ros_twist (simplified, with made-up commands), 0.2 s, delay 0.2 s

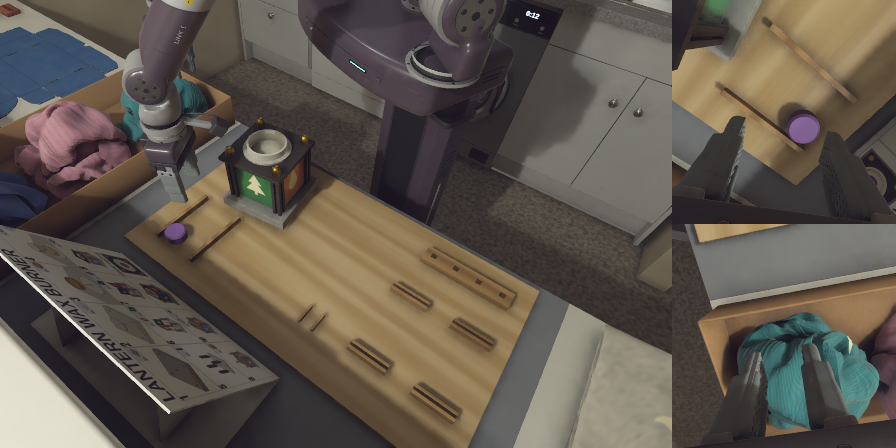R 383 -263 206, 0 0 -100, 94 35 0, 30. L 498 12 143, -2 1 -100, 65 76 -1, 60. Base. Camera 595 617 720, -39 -50 -78, -83 56 6

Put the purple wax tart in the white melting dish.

right_twist: {linear: {x: 0.000, y: 0.000, z: 0.000}, angular: {x: 0.00, y: 0.00, z: 0.00}}
right_gripper: {position: 0.030}
left_twist: {linear: {x: 0.077, y: 0.003, z: -0.148}, angular: {x: -0.04, y: 0.01, z: -0.86}}
left_gripper: {position: 0.060}
cmd_vel: {linear: {x: 0.000, y: 0.000}, angular: {z: 0.00}}
